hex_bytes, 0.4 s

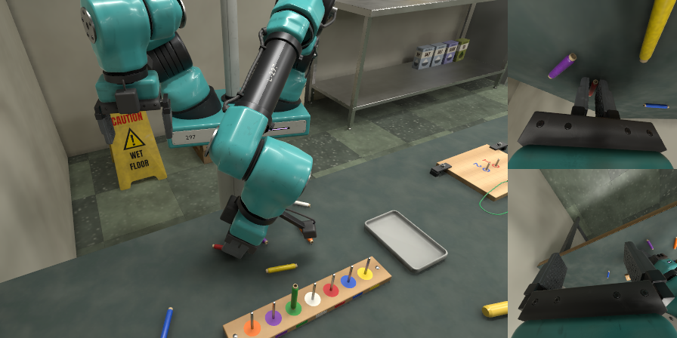R -213 302 548, 0 100 0, 98 0 17, 94. L -38 466 422, -39 92 9, -23 0 -97, 14. Camera 485, -1 58 82, 100 1 0

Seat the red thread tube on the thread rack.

8007FF8008008008000007EB8027E0800800800FFD
